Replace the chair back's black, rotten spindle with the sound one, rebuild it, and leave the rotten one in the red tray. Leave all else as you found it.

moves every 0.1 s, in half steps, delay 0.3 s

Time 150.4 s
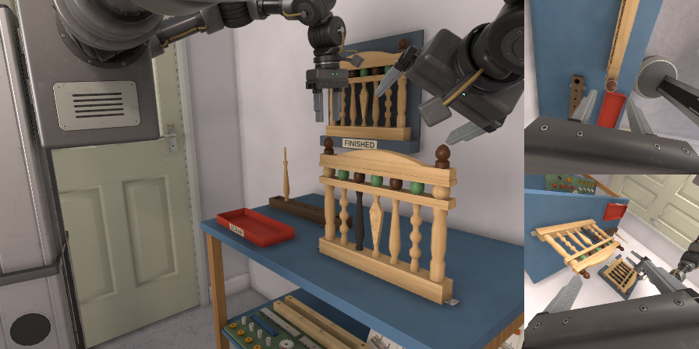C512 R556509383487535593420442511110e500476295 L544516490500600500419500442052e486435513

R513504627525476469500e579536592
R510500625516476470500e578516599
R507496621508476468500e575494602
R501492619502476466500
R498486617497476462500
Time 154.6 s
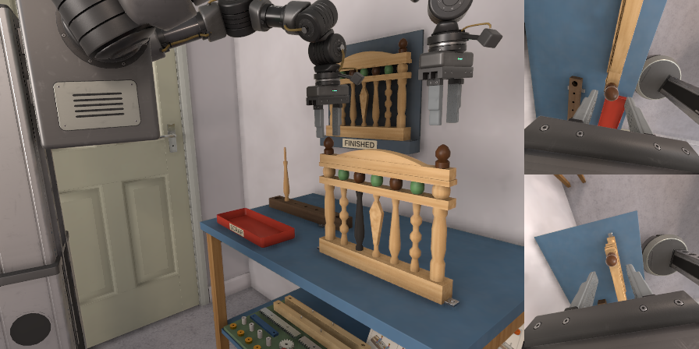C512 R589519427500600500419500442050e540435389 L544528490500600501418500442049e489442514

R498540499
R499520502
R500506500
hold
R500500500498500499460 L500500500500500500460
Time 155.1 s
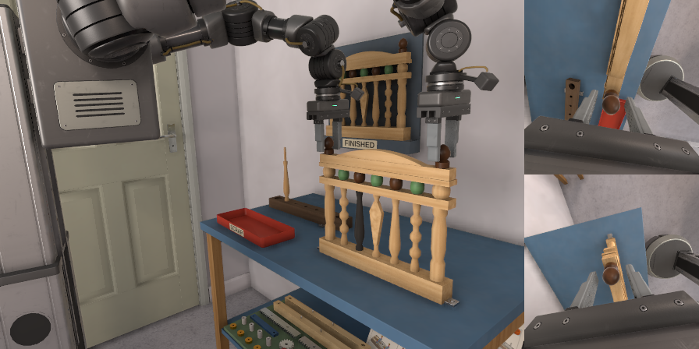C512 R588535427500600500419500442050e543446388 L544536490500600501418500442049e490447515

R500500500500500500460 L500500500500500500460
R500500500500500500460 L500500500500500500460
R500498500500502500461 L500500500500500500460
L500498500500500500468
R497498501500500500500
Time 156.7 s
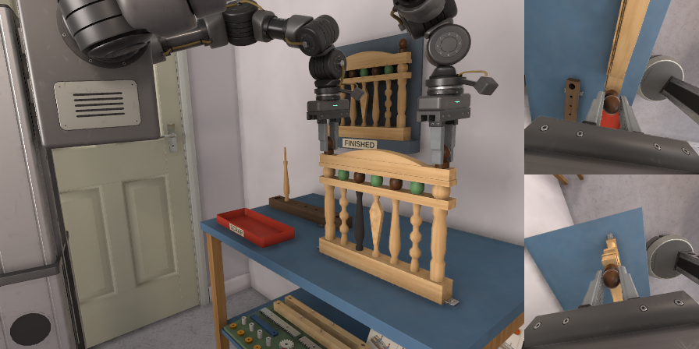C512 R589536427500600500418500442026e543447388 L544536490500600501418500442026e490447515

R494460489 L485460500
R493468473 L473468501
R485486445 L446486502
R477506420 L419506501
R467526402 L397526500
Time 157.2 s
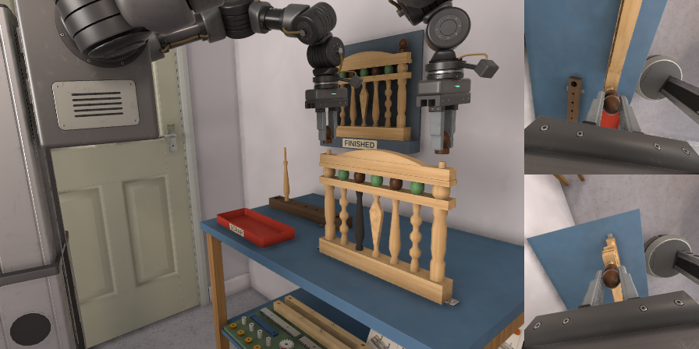C512 R588528426501600500418500442026e542442387 L542528490501600501418501442026e488442515

R465544401 L393544498
R471570417 L410570499
R482594442 L436594500
R491612465e511574470 L464612502
R498620486e515590487 L486620502e515576500
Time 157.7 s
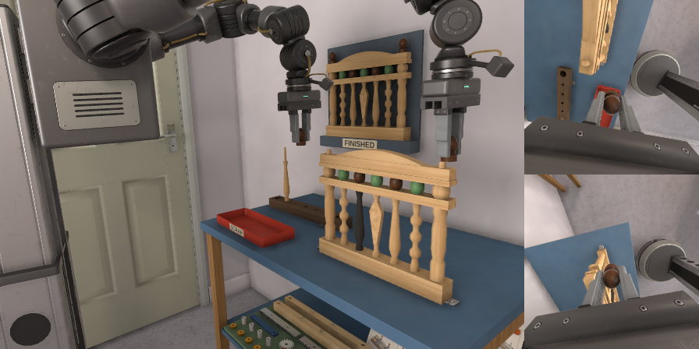C512 R582531407501600500418501442026e542441364 L523530490501600501418501442026e482441532

R500620496e514592504 L496620500
R499618497 L498618499
R497620497 L496620498
R496618498 L496618500
R498618499 L497618501
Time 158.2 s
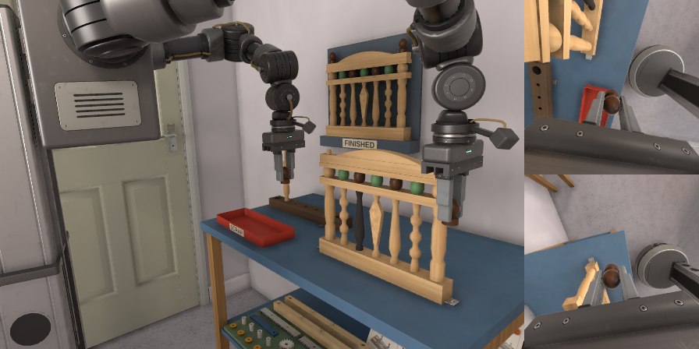C512 R579558398500600500418500442026e544460357 L514557491500600501418500442026e485458535

R500618500 L497618501
R499606497 L497606501
R498590499e491558529 L496590498
R498566499 L498566499
R500546500 L498548499
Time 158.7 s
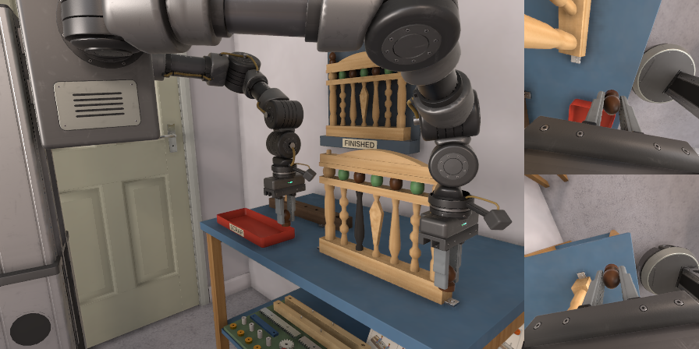C512 R579588398500600500418500442026e545481363 L513588490500600501418500442026e486482531

R500532500 L500532500e490536498
R500526500500500500522 L500526500498500499522e491534500
R498516499 L499516502e491524505
R500506500 L499506502500500500500e497508501
hold
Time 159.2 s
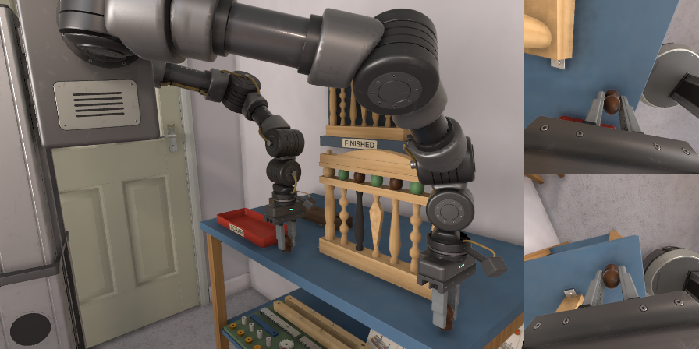C512 R579605397500600500418500442026e544492369 L513604490500600501418500442026e485495527

hold
hold
L500500500
hold
hold
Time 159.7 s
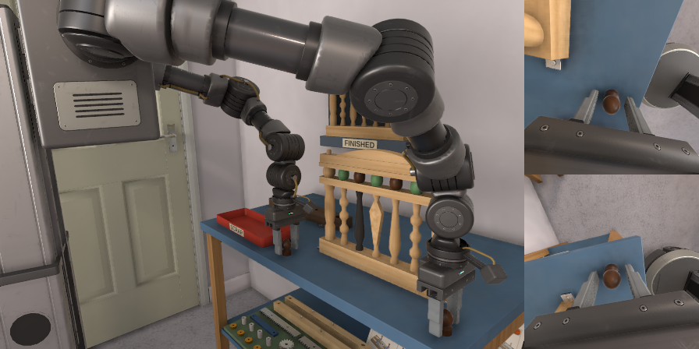C512 R579607397500600500418500442048e543494370 L513607490500600500418500442048e484498527

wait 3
L500500500
hold
hold
R500484500 L500484500
R500464500 L500466500
R500434500 L500434500
R499410502 L499412497
R497392507 L504392495
R492384512 L510386492
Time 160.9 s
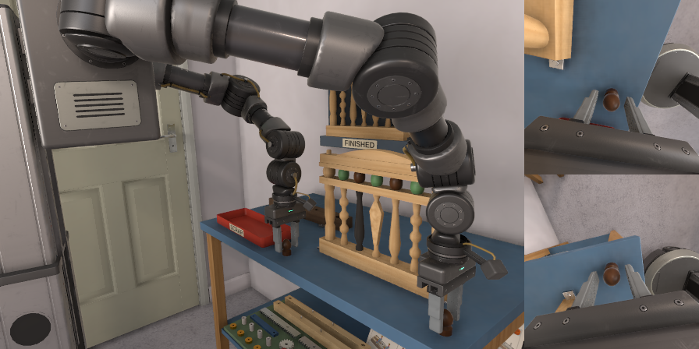C512 R579604397500600500418500442048e544492369 L513603490500600500418500442048e484495528

R490384517e506416483 L516386488
R491384525 L519384482
R489388526 L519386482
R488386527 L519386482
R489384526 L522386481e502414486
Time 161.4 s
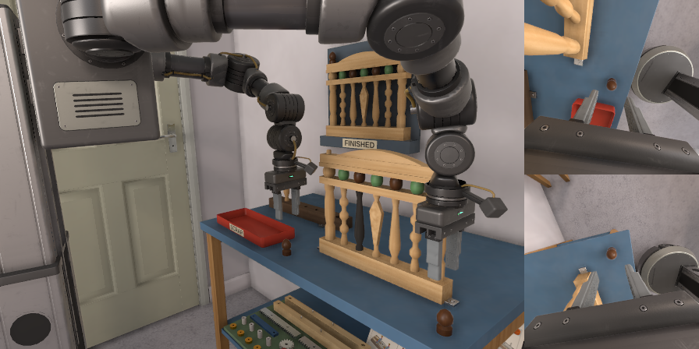C512 R578578400501600500418501442048e545473360 L515578489500600500418501442048e486477533

R490386528 L523388482e500398471
R496392538 L535392485e498402466
R504400550 L549400489
R516412571 L572412495
R525432586e492448595 L587432502
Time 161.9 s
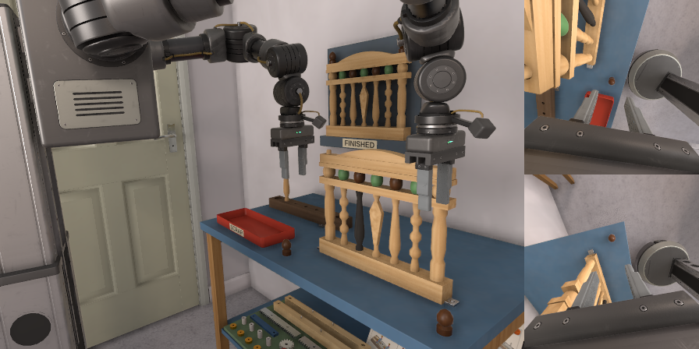C512 R575549406501600500418501442048e544455359 L520548484500600500418500442048e487455529

R534456590e491462608 L593456507
R537476584e490484605 L591476508
R527508562 L569508507
R516536538 L542538504
R508556517 L519558502
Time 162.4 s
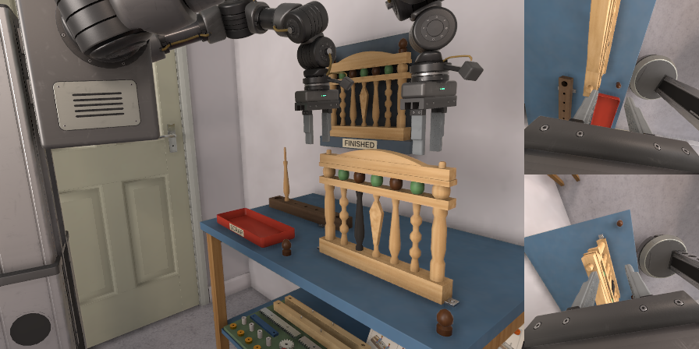C512 R580529424500600500418500442048e543442378 L538528483500600500418500442048e488442515

R502562505 L506564501
R500556500 L502556501
R500542500 L500542500
R500522500 L499522502
L498508499
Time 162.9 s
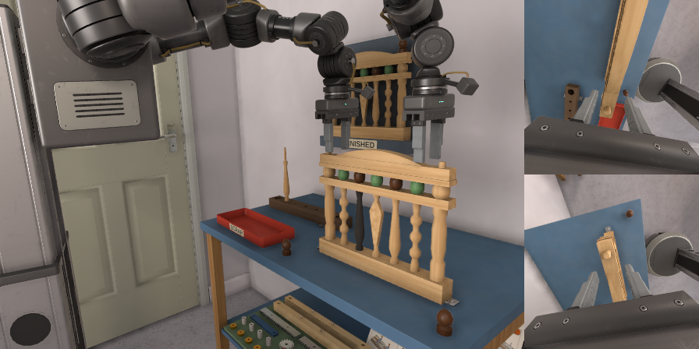C512 R584536433500600500418499442048e543449390 L548535484499600500418500442048e492451505

R498500499
R498500499500500500460 L498500499500500500460
R498500499500500500460 L499500502500500500460
R500500500500500500460 L499500502500500500460
R500500500500500500469 L500500500500500500460
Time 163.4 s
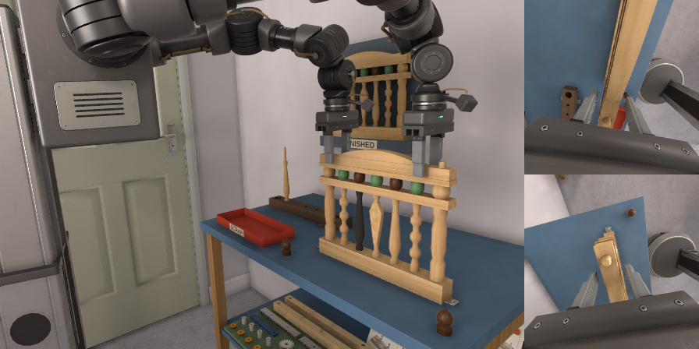C512 R584543433500600500418500442048e544453391 L548543483500600500418500442048e493455505

L500498500500500500469
hold
hold
hold
hold
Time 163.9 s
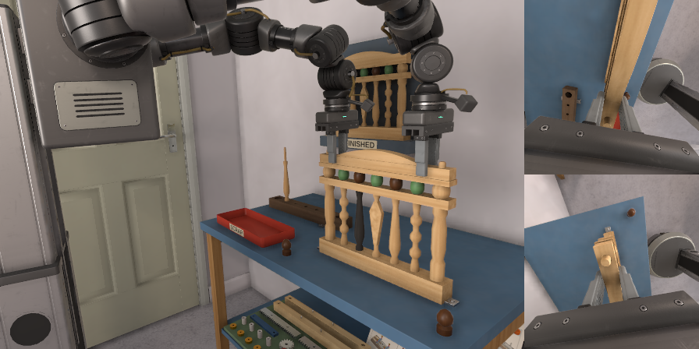C512 R584543433500600500418500442026e544453390 L548543484500600500418500442026e493455505

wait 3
R500484500 L498482499
R500468500 L498466499
R500452500 L498450499
R498444499 L498444499
R499436497 L499440497
R495436498 L495438498
R485446489 L483444488
R469462477 L467460476
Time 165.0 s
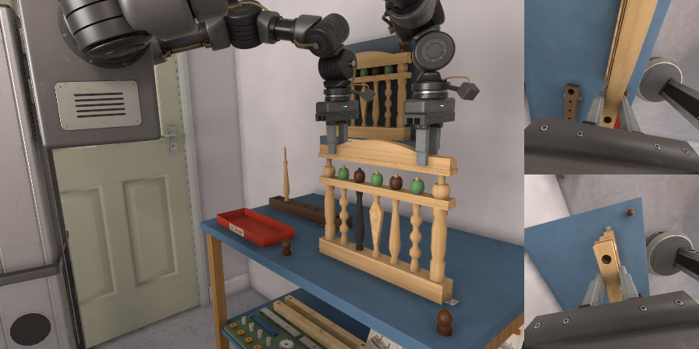C512 R584536433499600501419500442026e544448390 L548535484499600501418500442026e492450504

R444484458e497468429 L444482458e485470533
R426504445e496476411 L428502446e487480538
R419530442e501498410 L421528442e496504533
R427554448e505524425 L427552448e505528524
R450584465 L451582463e512550512
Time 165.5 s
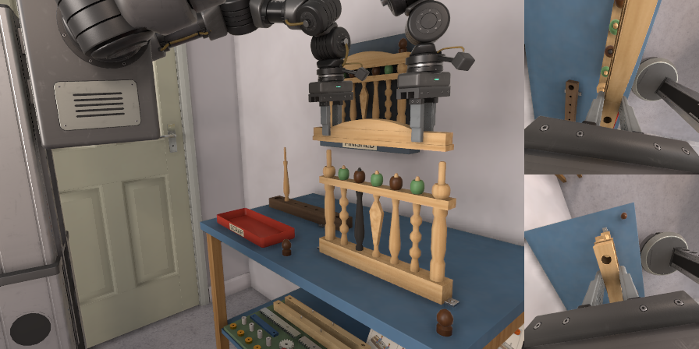C512 R578525429500600500419500442026e542440381 L542524480500600501418500442026e489440508

R472606479 L472604479
R488620492 L490616493
R496622498 L496618498
R498616499 L498616499
R498616499 L498616499
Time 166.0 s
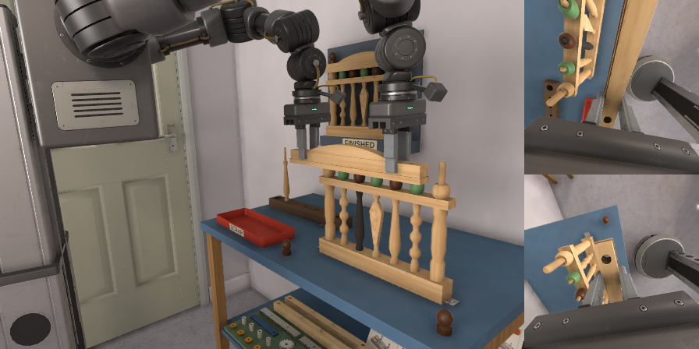C512 R563540418500600500418500442026e544446366 L527540469500600501418500442026e490448512

R498616499 L498616499
R500616500501500498500 L500616500
R500616500 L500616500
R500612500 L500612500
R500598500 L500598500e489588480
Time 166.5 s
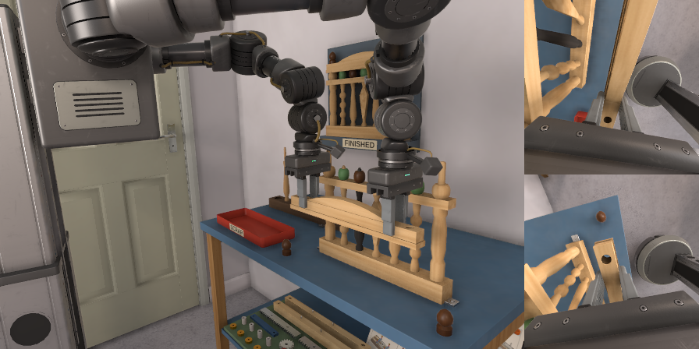C512 R562568418500600500418499442026e547467370 L527567468499600501418500442026e493470509

R500578500 L500576500e487580485
R499556502 L498556499e483564494
R499540502 L498540499e488542492
R499530502 L500530500e493526492
R498528499500500500522 L500528500498502499522
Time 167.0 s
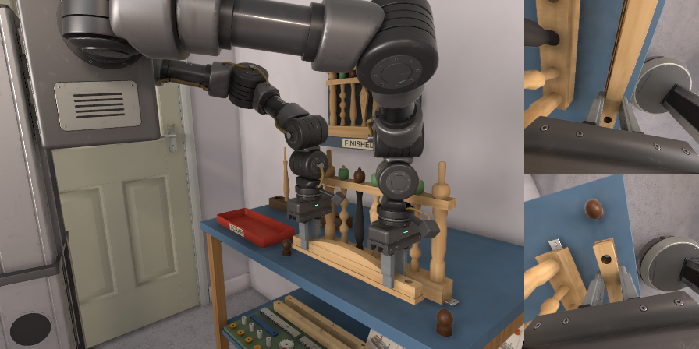C512 R563597418500600500418500442026e545486376 L527597468499600501418500442026e491492503

L500516500
R500506500
hold
hold
hold
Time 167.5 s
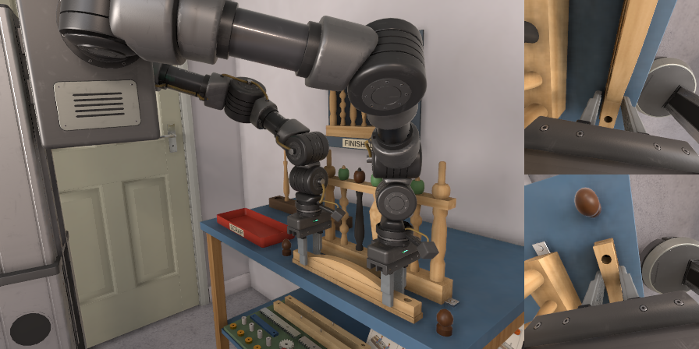C512 R563605418500600499418500442026e544492379 L527605468500600501418500443036e489500500

hold
hold
hold
L500500500
L500502500
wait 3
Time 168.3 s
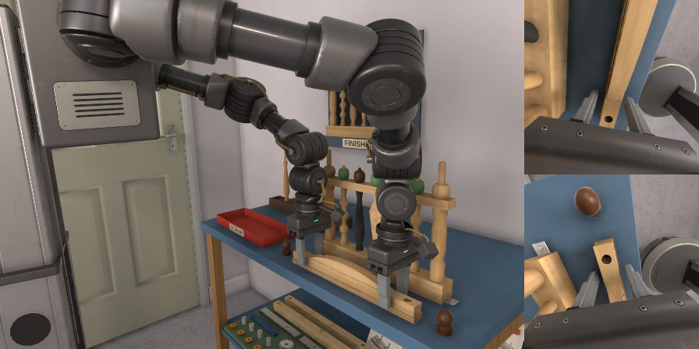C512 R563606418500600500419500442048e544492379 L527605469500600500418500443048e489500501

R499482502 L500484500
R499462502 L500468500500498500500
R499432502 L500444500499496497500
R497410501 L500432500498494495500
R492394512 L502430496496488489500
R488388523 L502440495494482484500
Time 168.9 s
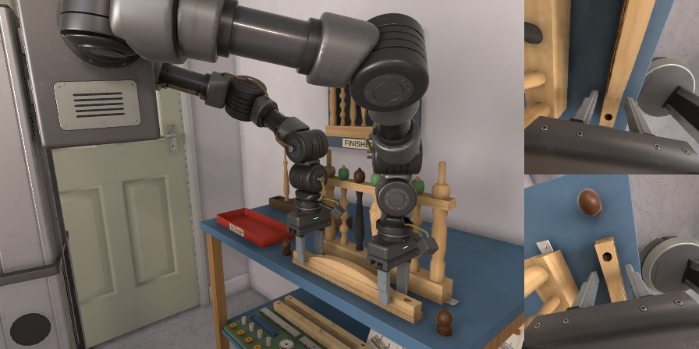C512 R563602418500600500419500442048e544490378 L527602468500600500418500442048e489498502

R482388536500500500500e506426505 L505452494491476481500
R481388542e503424512 L508458493490474478500
R479390543e499424522 L508462493489472475500
R480390544 L510462493489472475500
R486394551 L513462495489472475500
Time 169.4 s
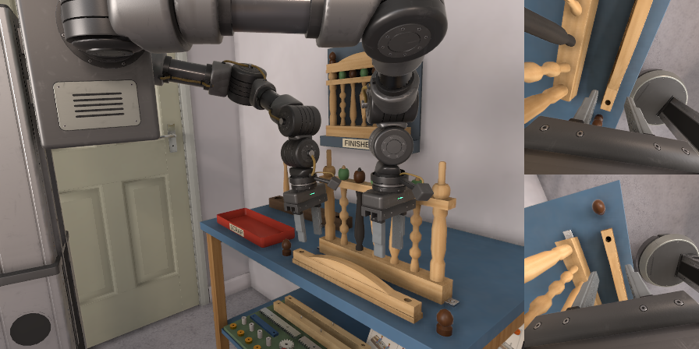C512 R561576422501600500418501442048e547473373 L528587467511599497426506433048e490488514

R494402558 L515466496489472475486
R508414574 L519466497489472475500
R522428587 L520466500489472475500
R531448593 L522468501491474476500
R537466589 L523468502491474476500
